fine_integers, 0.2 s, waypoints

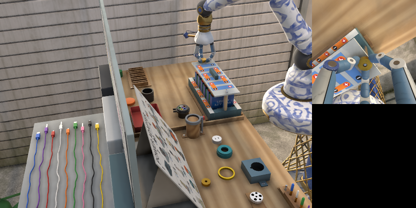R 412 -292 144, 0 0 -100, -90 -44 0, 23, tips 0 -18 146, 20 7 145, -14 12 145. Base. Camera 858 1106 838, -12 -83 -54, -98 17 -5
41178,-29210,14393,26635,-16652,32,2251,0,-1779,14565,2044,713,14469,-1396,1186,14523,0,0,0

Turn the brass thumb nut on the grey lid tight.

41183,-29365,14468,25750,-17919,96,652,0,-87,13664,-363,392,13321,14,-822,13260,3,-10,1
